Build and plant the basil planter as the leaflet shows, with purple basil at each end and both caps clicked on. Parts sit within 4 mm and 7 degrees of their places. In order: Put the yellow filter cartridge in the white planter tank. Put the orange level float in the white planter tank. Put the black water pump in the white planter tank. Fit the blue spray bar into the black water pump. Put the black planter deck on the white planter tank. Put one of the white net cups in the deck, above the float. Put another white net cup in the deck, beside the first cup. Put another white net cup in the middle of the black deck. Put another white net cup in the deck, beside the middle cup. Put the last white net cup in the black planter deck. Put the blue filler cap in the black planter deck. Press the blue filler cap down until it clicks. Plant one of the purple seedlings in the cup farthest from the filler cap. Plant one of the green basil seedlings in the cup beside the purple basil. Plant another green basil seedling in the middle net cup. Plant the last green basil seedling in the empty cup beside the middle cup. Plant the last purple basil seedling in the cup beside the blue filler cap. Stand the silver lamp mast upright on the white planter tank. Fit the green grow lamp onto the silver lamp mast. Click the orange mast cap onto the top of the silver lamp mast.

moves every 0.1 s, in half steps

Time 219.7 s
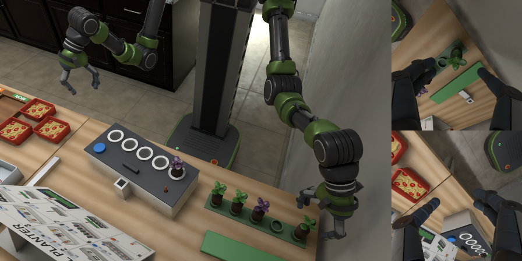C549 R405660437508599488583500556060t500461645i512538646m488538646e451667503 L589662318500600500538501407075t500547645i512455646m488455646e580635416

L501500502
hold
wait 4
L497496504
hold
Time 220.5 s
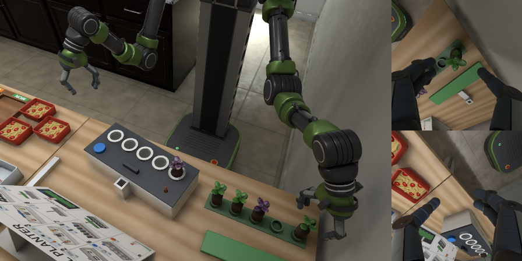C549 R405660437508599488583500556060t500461645i512538646m488538646e451667503 L589663318501600500538500408075t500547645i512455646m488455646e580635416

hold
hold
hold
L500514504t500495500i500505500m500505500
L500532504498500501500
